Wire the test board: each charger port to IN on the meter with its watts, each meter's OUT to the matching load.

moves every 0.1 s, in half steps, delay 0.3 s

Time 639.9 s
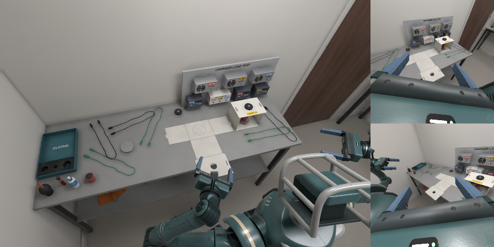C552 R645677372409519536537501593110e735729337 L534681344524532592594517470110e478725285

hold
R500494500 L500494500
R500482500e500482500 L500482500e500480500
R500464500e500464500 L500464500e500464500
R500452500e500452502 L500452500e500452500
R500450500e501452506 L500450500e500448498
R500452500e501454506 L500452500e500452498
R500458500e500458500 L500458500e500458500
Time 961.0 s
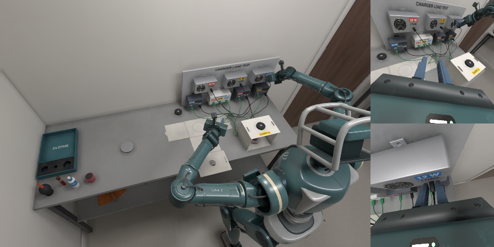C552 R649734536482577561596500528019e706684444 L551715432532538587594500466027e501684316

R505492483
R501498494
hold
hold
hold
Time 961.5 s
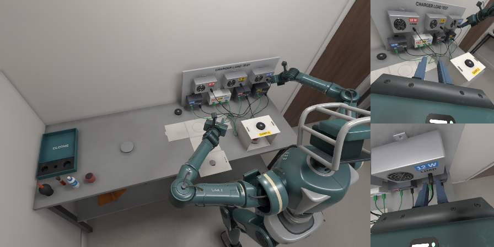C552 R651731530482577562596500528019e712683442 L551715431532538587594500466027e501684316

R500492498
R499484496500500500503
R499472484498500500500
R498466468496500499508
R496464446491498498500
R494466424487498496509
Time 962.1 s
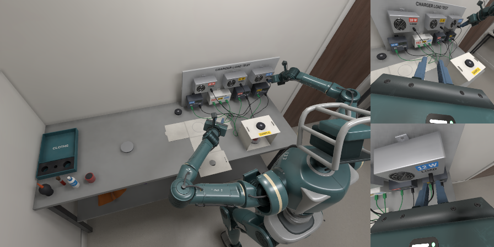C552 R650729529482577561596500528022e712681441 L551715432532538587594500466027e501684316

R493470408483498495500
R489472398480498493510e521476482
R489474396480498493500e517474483
R487474395480498493509
R487480395479498494500
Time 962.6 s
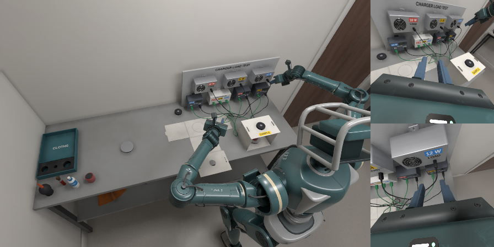C552 R649720511483583553595500530043e719676437 L551715432532538587594500466027e501683316

R485486395479500494507
R478498394476500492500
R472506393474500493506
R470514396472502493500e476478504
R470516396470502491507
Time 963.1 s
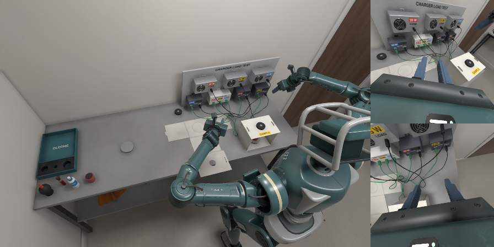C552 R646715483488592537595500531063e721672434 L551715432532538587594500466027e501683316

R470516394470502491500
R468516394472502491507
R470516396472502491500
R470516396472502493505
R471518400472502493500
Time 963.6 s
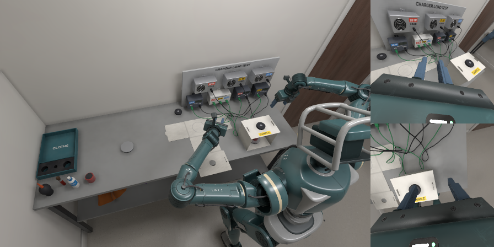C552 R639718455496599513595500530080e713667436 L551715432532538587594500466027e501684316

R472522405474502493500e457490512
R475534419475500495500
R480544435479500494500
R487552450481500495500
R491552461485500497503
